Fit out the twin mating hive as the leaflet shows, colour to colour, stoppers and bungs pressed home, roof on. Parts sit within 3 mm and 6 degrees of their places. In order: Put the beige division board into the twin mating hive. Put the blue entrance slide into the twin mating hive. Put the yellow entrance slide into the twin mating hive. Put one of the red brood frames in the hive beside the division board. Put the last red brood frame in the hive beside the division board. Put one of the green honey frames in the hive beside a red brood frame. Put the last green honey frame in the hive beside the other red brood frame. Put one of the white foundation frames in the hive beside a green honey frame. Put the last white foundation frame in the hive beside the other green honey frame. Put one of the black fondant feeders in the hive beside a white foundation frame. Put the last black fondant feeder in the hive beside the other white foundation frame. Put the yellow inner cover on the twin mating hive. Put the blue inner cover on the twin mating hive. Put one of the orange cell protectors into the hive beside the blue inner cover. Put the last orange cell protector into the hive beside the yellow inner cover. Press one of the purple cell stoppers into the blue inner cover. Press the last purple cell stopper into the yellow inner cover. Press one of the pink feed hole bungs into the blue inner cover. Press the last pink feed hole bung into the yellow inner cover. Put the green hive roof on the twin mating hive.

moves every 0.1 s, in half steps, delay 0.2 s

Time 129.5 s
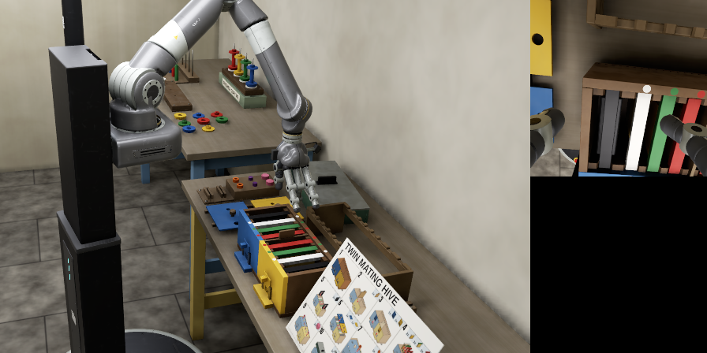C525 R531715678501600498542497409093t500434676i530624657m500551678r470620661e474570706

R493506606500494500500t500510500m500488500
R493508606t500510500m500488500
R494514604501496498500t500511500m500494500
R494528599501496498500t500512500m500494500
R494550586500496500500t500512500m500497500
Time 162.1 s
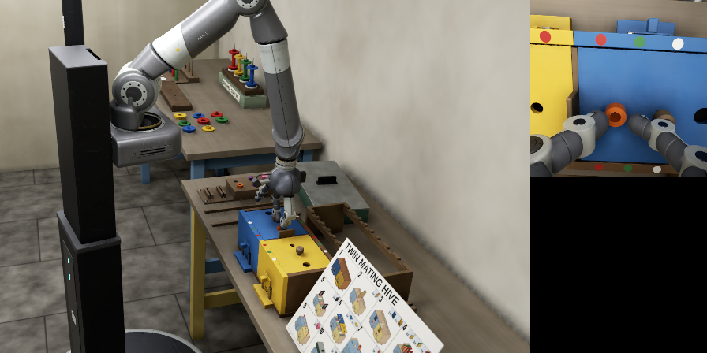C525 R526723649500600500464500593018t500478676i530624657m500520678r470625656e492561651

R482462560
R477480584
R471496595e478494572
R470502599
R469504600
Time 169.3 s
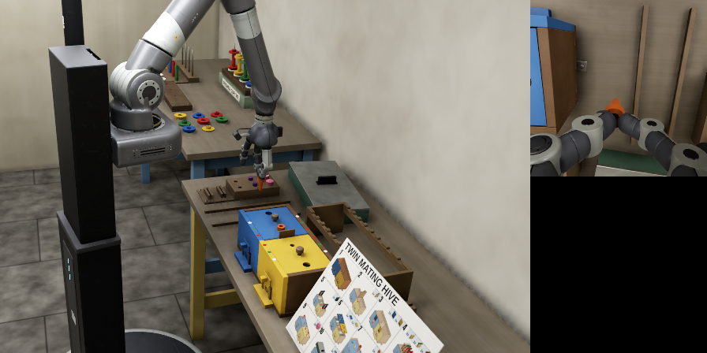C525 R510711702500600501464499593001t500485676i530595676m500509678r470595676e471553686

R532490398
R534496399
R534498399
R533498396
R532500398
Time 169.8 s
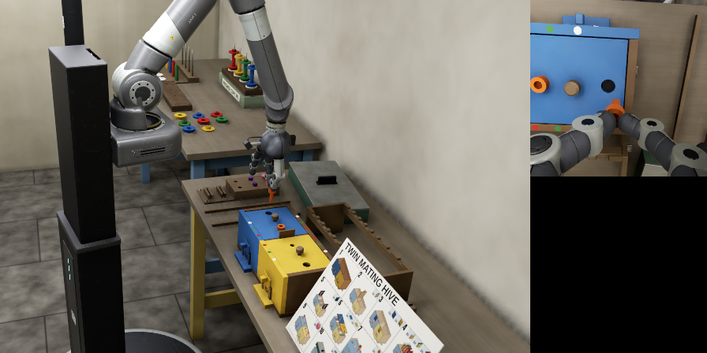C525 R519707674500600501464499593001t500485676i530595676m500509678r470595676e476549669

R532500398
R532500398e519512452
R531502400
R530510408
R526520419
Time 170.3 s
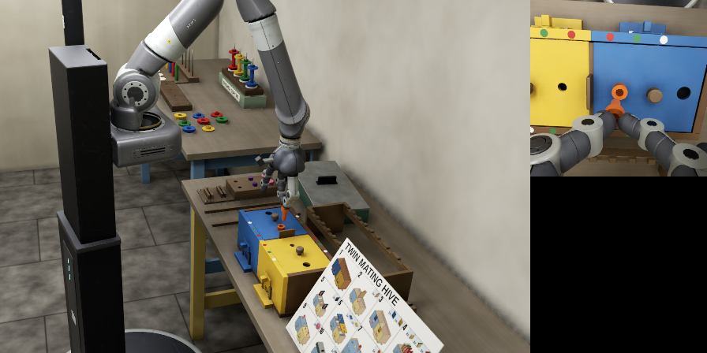C525 R530707642500600500464499593001t500485676i530595676m500509678r470595676e483552650

R516528450
R507530481
R501520498
hold
hold
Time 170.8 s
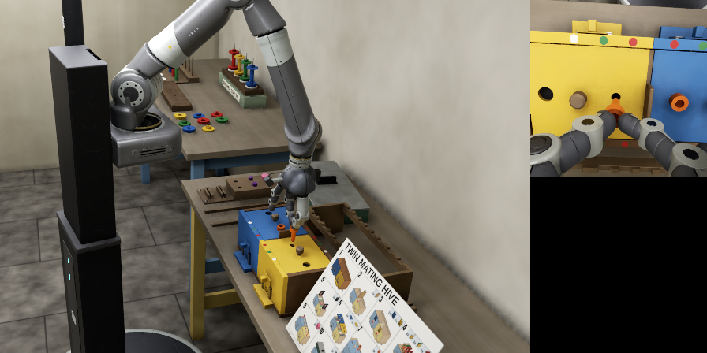C525 R534713627500600501464499593001t500485676i530595676m500509678r470595676e488557642

hold
R499506502
R499514502
R498522499
R501528498
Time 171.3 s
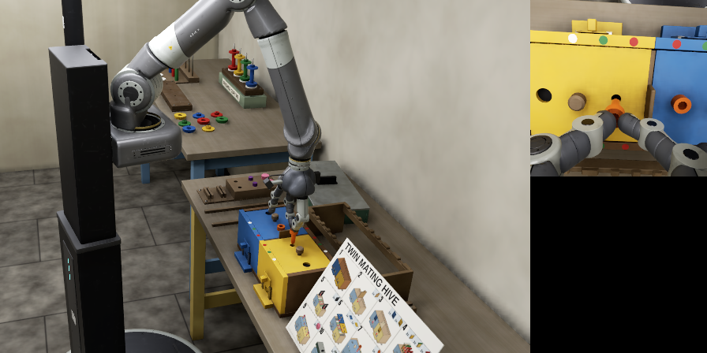C525 R534714627500600500464500593001t500485676i530595676m500509678r470595676e489558642

R500532500
R499532502
R502526501
R500518500
R500508500
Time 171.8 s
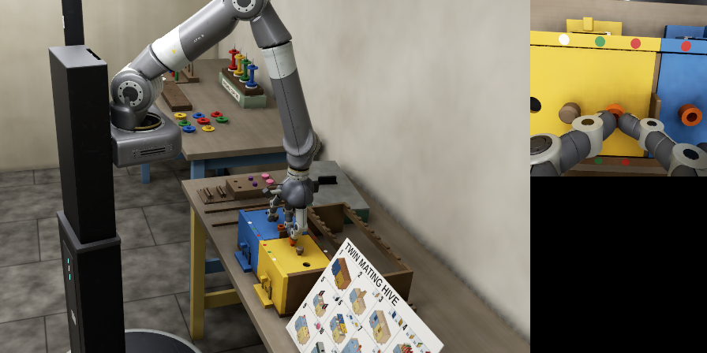C525 R534722627500600500464500593001t500485676i530595676m500509678r470595676e494563640

hold
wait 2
Rt500513494
Rt500509495i500507496m500486492r500508496
Rt500500498i500520489m500499497r500517491
Rt500494500i500522487m500509500r500521488
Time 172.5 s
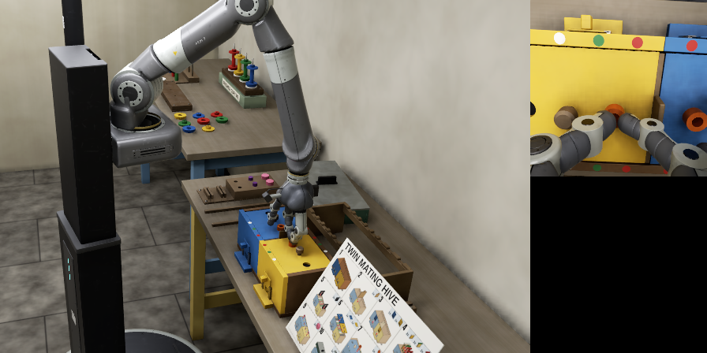C525 R534724627500600500464500593001t500485676i530595676m500509678r470595676e495565640

Rt500493501i500520486m500511501r500518488
Rt500493501i500513490m500510502r500512491
Rt500497501r500508493
Rt500499500m500501500r500505495
R500498500r500504496
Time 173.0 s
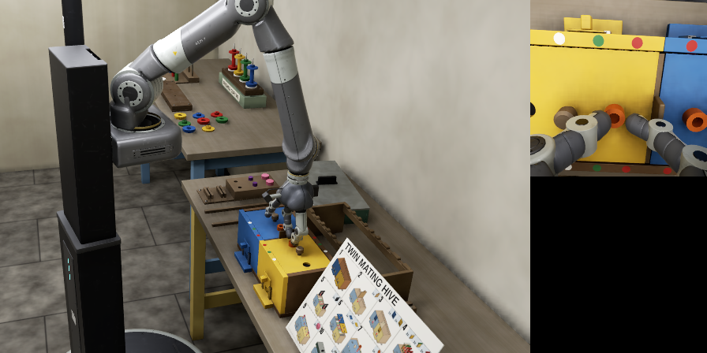C525 R534724627500600500464500593016t500479676i530621660m500518678r470619662e495565640

R500488500r500505496
R498474499r500503497
R498462499r500504496
R500456500r500502498
R502464501e480478514
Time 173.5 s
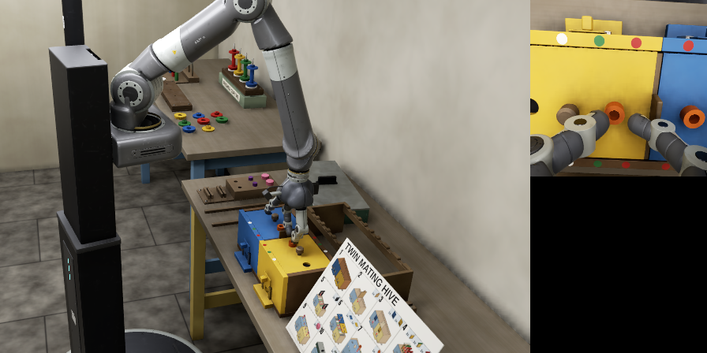C525 R534722627500600500464500593017t500479676i530625657m500519678r470623658e494563640

R500476500
R500488500
hold
hold
hold
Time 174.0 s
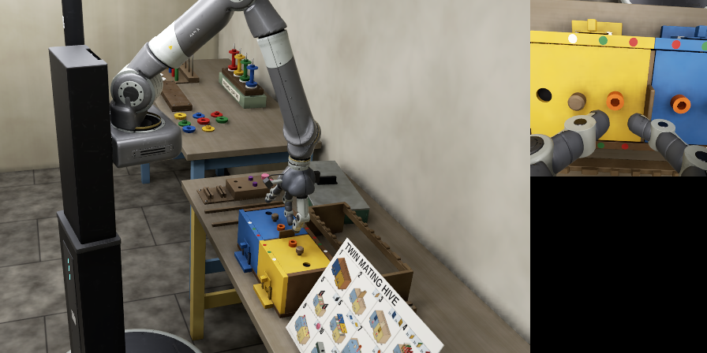C525 R534713627500600500464500593017t500479676i530625657m500519678r470625656e489558642

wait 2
Rt500496501m500504501
Rt500479506m500520505
Rt500459507m500546506
Rt500442501m500557500
Rt500448495m500550494
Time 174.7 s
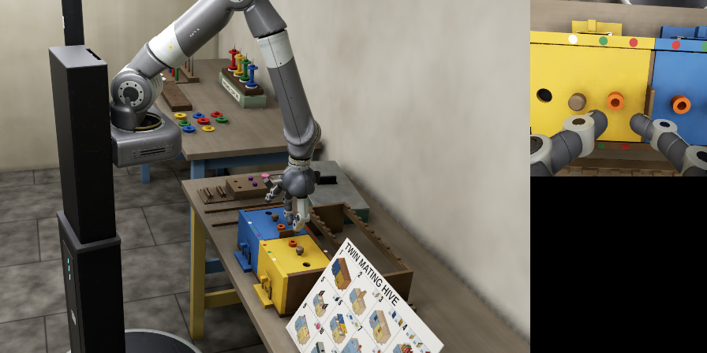C525 R534713627500600500464500593040t500468679i530625657m500531682r470625656e489558642

hold
Rt500482495m500514496
Rt500491497
hold
R498500513t500506499m500491500
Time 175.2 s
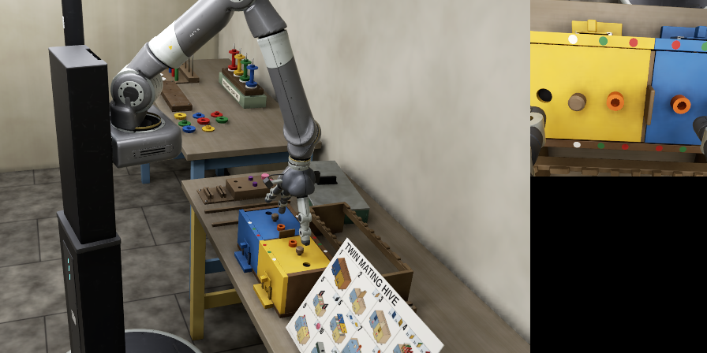C525 R534713627500600500464500593152t500410677i530625657m500590678r470625656e489558642

R494502530t500511499m500488500
R488502556t500510499m500489500
R484502583502500501500t500509499m500489499
R480504599t500508500m500489500
R479504606t500507500m500489500
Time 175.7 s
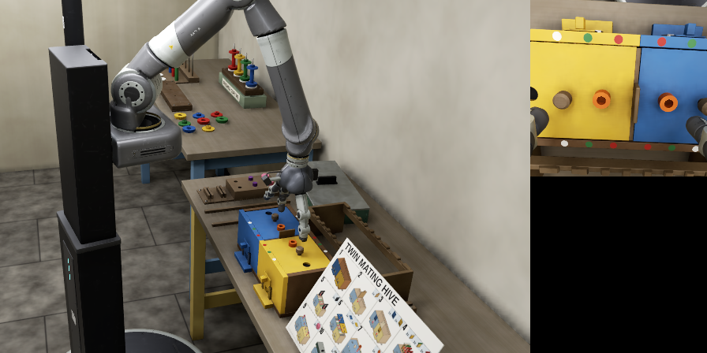C525 R533714634500600500464500593137t500418676i530625657m500579678r470625656e488557646

R479504608502500501500t500507500m500488500
R479504608t500507500m500488500e489500564
R477504607t500507500m500488500e488502565
R477506607504500502500t500508499m500488500e487504563
R477508607t500509500m500488499e486506560
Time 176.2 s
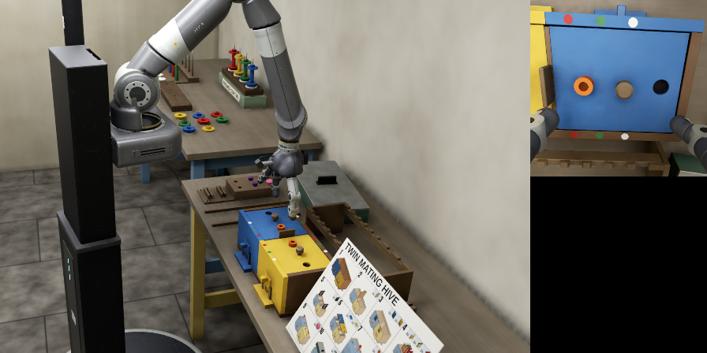C525 R526715666499600501464499593106t500430676i530625657m500559678r470625656e485556667

R479510606t500509499m500488493e486510560
R479512606t500510500m500488488e486514560
R479516606503500499500t500510500m500487484e486518560
R478520605t500510500m500489489e487522563
R479522606502498501500t500509498m500490494e487526563
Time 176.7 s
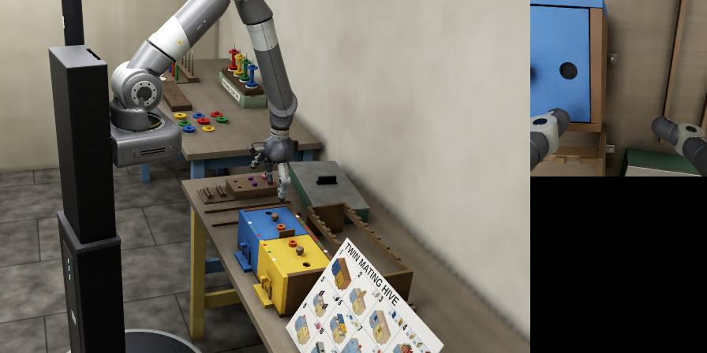C525 R521717693499600502464497593077t500440676i530625657m500541671r470625656e481558681

R479524603t500512490m500491498e485528562
R479524603504500502500t500512486m500494499e481530562
R480522604t500512485m500495500e479532561
R479522603503500499500t500511490
R478522605t500508495
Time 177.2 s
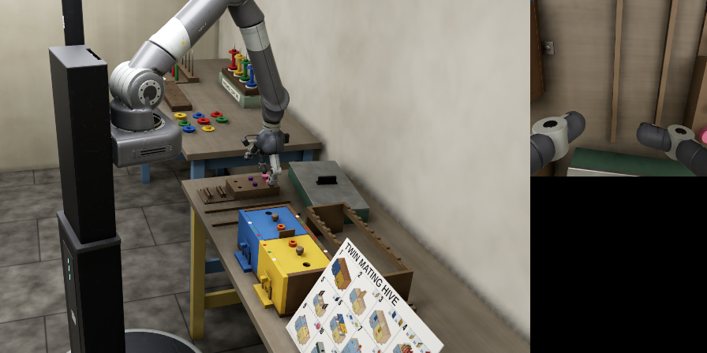C525 R515724722498600504464496593045t500458668i530625657m500526660r470625656e477566700

R478524605t500506499
R480526604t500505500
R479530601504500500500t500506501
R483544585t500504500i500499500m500497499r500499501
R489564559t500503500i500500499m500499500
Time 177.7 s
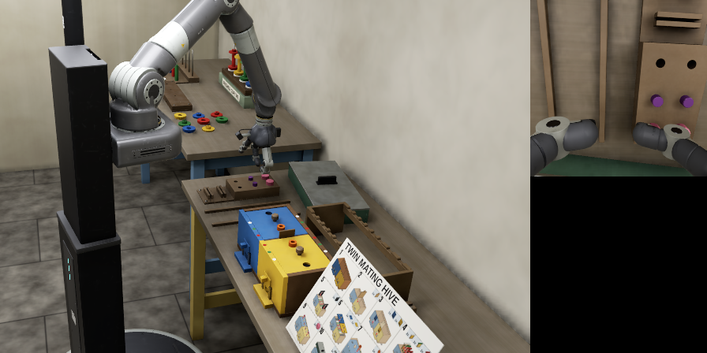C525 R508731754498600505464495593029t500471658i530625657m500523660r470625656e468580719

R494570535t500502499i500499500m500496498r500498502
R497554514t500502500i500501499m500501500r500500499
R500532500t500501500r500500499e505526509
Rr500501499e503510504
hold
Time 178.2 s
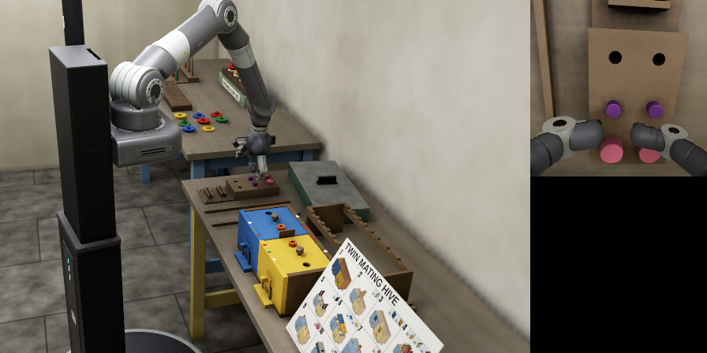C525 R505746766498600505465494593022t500475658i530624657m500520659r470624658e469593726

R503498499500500500500
hold
R500500500
R498508499
R500522500
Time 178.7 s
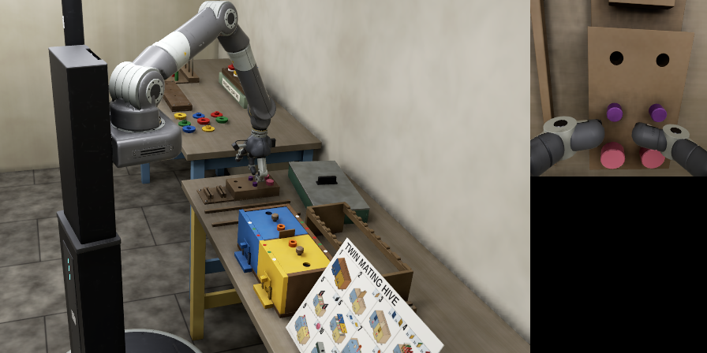C525 R506747766498600506465494593024t500475658i530624657m500522660r470625657e469594726

R501528498
R501528498
R498518499
hold
R500502500
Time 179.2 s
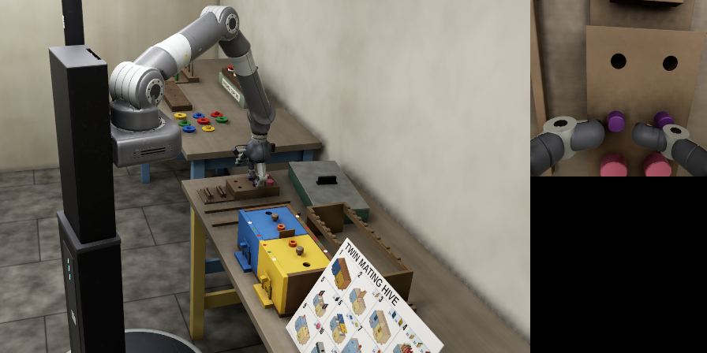C525 R506753766498600506465494593024t500475658i530624657m500522660r470625657e470599727

Rt500504500m500496500
Rt500505500m500495500
Rt500505500
Rt500504500m500495500
Rt500503500m500495500
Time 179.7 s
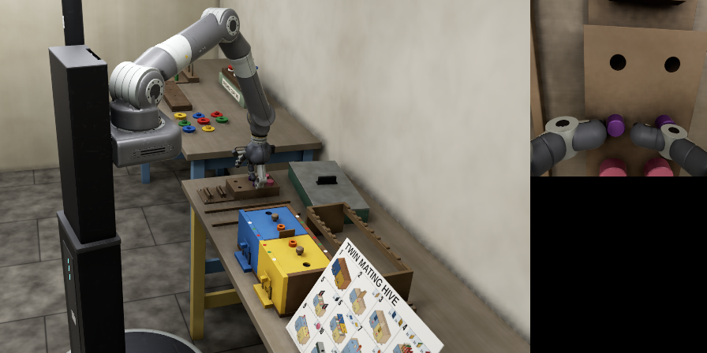C525 R506754766498600506465494593018t500478658i530624657m500520660r470625657e471600727

Rt500503500m500495500
Rt500498500m500495500
Rt500501498i500499501m500496498r500499501
Rt500506496i500496503m500490494r500494505
Rt500512494i500494505m500485490r500493506
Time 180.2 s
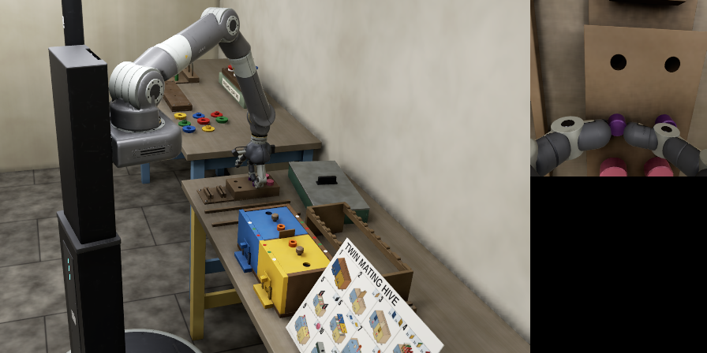C525 R506754766498600506465494593010t500481659i530624657m500514661r470625657e471599727

Rt500512493i500492506m500483489r500492506
Rt500513493i500492506m500482489r500492506
Ri500492506m500481489r500492506
Ri500492505r500492505
Ri500492505r500492505
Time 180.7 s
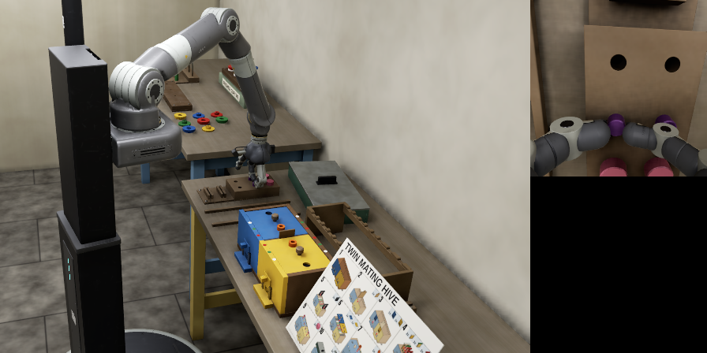C525 R506754766498600506465494593010t500480658i530616663m500514660r470616664e471599727

R500498500t500515492i500492505m500478486r500492505
R500482500t500519489i500494504m500472480r500492505
R501462494500502500500t500520488i500494504m500471479r500492505
R504442473500512500500t500520487i500494504m500470478r500493504
R509436451500524500500i500493504
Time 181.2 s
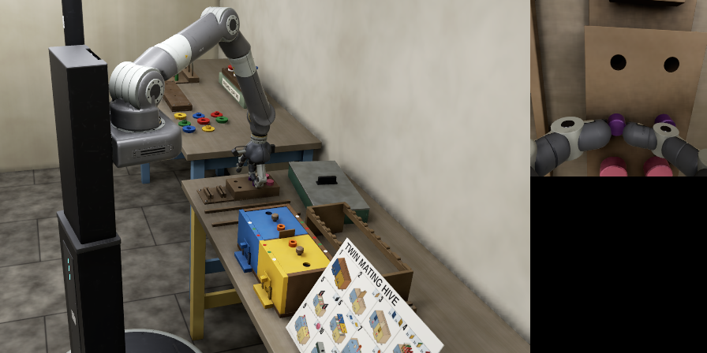C525 R505752766498600506465494593010t500481658i530605671m500514661r470603672e470598727

R514448427500536500500i500493503
R516462408499544502500
R518468400499546502500e513452460
R520470401500546500500e511456459
R517470401500546500500
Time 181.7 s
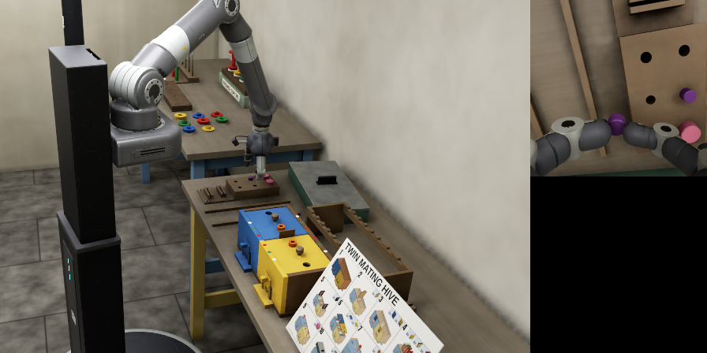C525 R508738750500600507490493599010t500481659i530595676m500514660r470597676e471582718

R517470401499548502500
R519470402499548502500
R517470401497546501500
R517470401497546501500
R516470403500546500500
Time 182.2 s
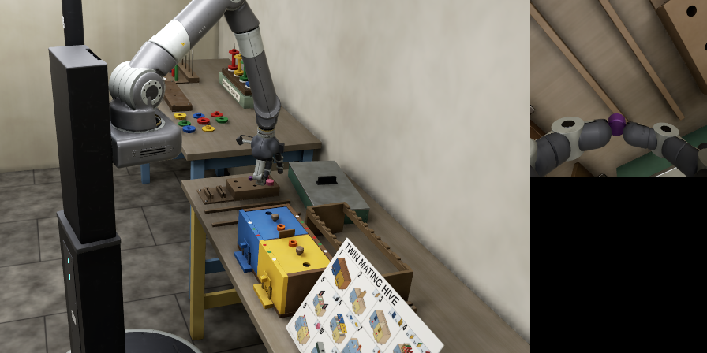C525 R513729723502600507535493593010t500481659i530594676m500514660r470597676e475570705

R519472402500544500500e505472458
R518476400499542502500e504478464
R517482401499538502500e512482457
R518486400497534501500e519486452
R520492396497528501500e523492449
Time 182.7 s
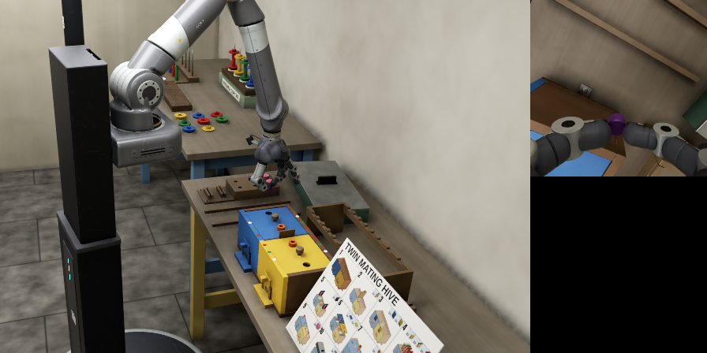C525 R518721695505600505571493570010t500481659i530594676m500514660r470597676e478561691

R520498396500524500500e527496444
R517500397500522500500
R518500400498520499500
R518502404498520499500
R516504417500518500500
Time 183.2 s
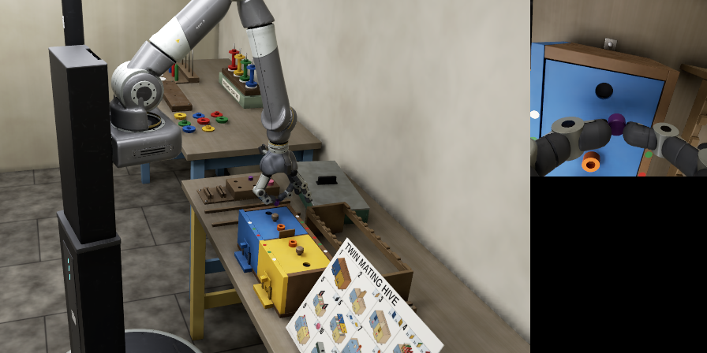C525 R524719667505600503588494548010t500481659i530594676m500514660r470597676e485559675

R508514446500512500500
R503524475
R501518494
hold
hold
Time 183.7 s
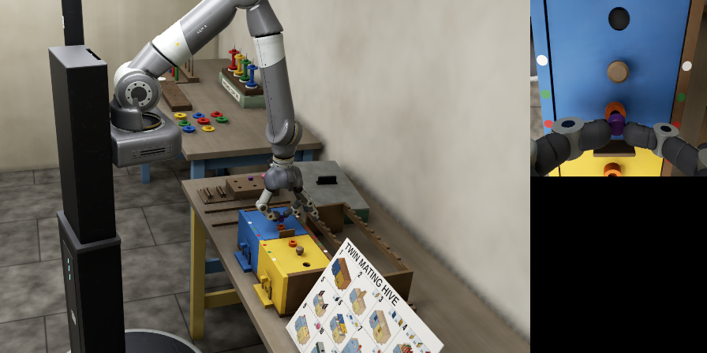C525 R527723648506600503593494536010t500481659i530594676m500514660r470597676e491562663

hold
hold
R502500501
hold
R499500502
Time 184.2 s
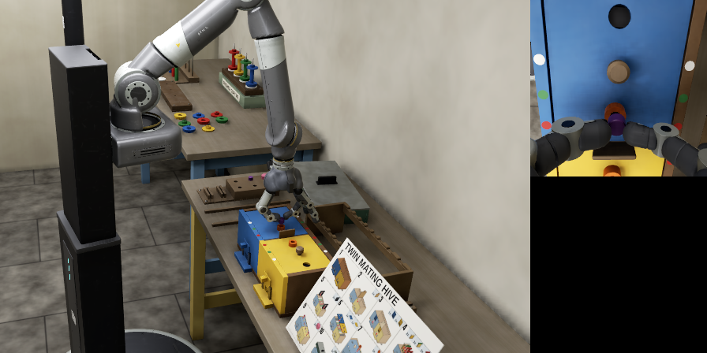C525 R527723648506600502593494536010t500481659i530594676m500514660r470597676e492562663

hold
hold
hold
R501502498
R500506496
R499512497
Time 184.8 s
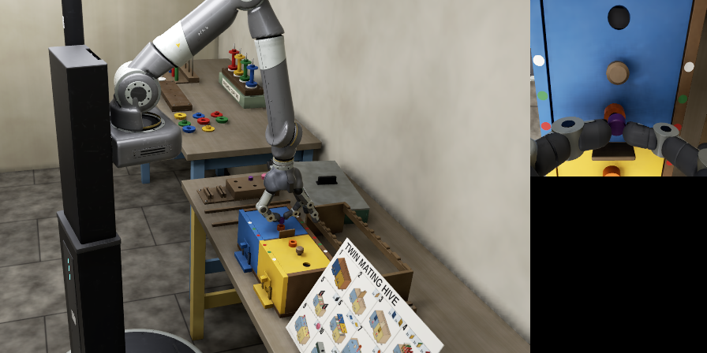C525 R527723648506600502593494536010t500481659i530594676m500514660r470597676e492562663

R500516500
R500516500
R500514500
R500516500
R500522500
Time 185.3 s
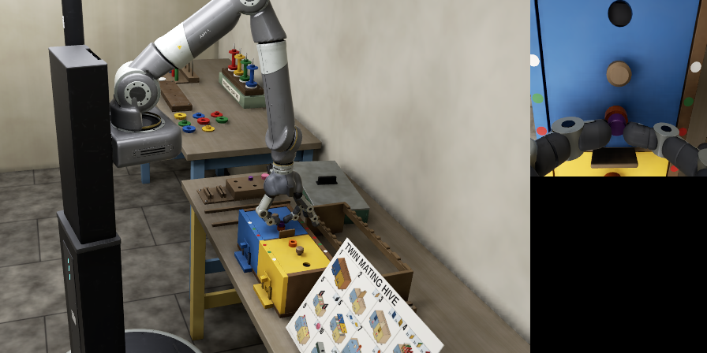C525 R527726648506600502593494536010t500481658i530594676m500514660r470597676e494564661

hold
hold
R499510502
R499502502t500515492m500475486
R497500501t500505497m500491496
Rt500499500m500501500
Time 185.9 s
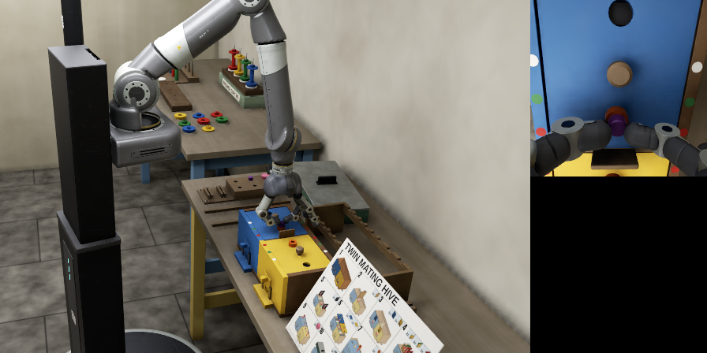C525 R527727648506600502593493536010t500481657i530594676m500515660r470597676e494564661

Rt500498500m500502500
Rt500496500m500504500
Rt500495500m500505500
Ri500514493m500506500r500513492
Rt500497500i500520489r500517490
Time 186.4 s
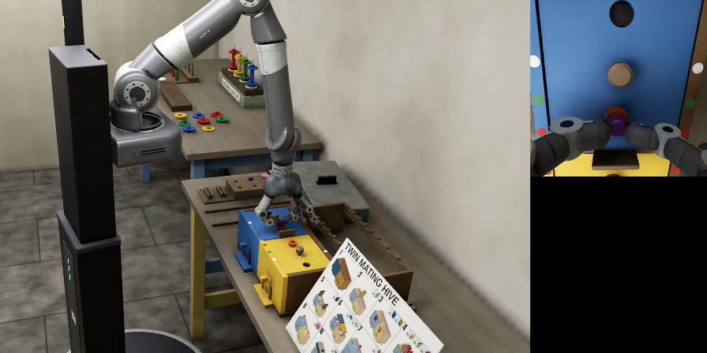C525 R527727648506600502593494536013t500480658i530594676m500516660r470597676e494564661

Rr500516490
Ri500515490r500515489
R500496500i500512491r500512491
R500478500i500509493r500509493
R499460506i500505496
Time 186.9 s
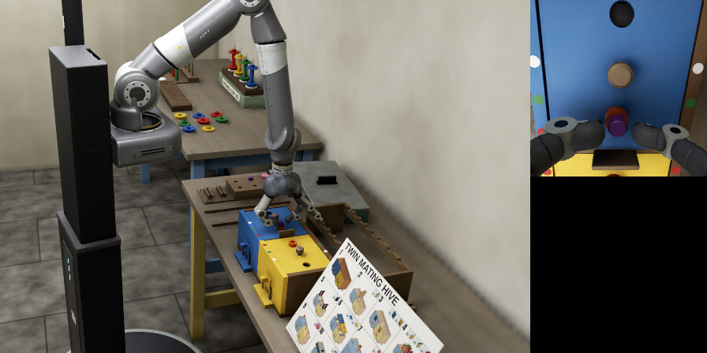C525 R527727648506600502593494536023t500476657i530615665m500522660r470615665e494564661

R495456533500488500500
R489460564500474500500i500501499r500500499e458474553
R482478587499464502500
R479496601499458502500r500501499
R479504606500456500500r500503497
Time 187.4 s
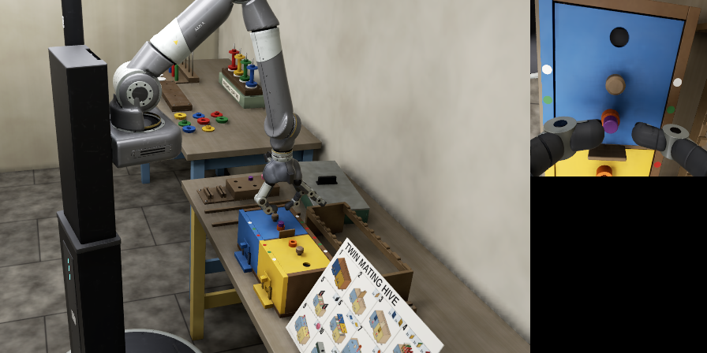C525 R526717655506600503589493545024t500475658i530624657m500522660r470624658e486558668

R481504607500456500500i500502498r500503497
R479506606500458500500r500505496
R479510606500460500500
R479512606500462500500r500505496
R480514604502466501500i500503497
